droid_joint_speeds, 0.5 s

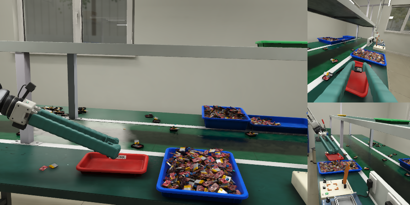R joints -25 10 137 -73 71 -35, 635 -138 824, 33 -84 -43, -93 -36 0, 43. Torso joints 94. Camera -214 -412 1136, 97 16 -18, 16 -99 3

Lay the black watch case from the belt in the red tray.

[-0.01, 0.04, 0.03, -0.02, -0.02, 0.07, 0.79, 0.000]
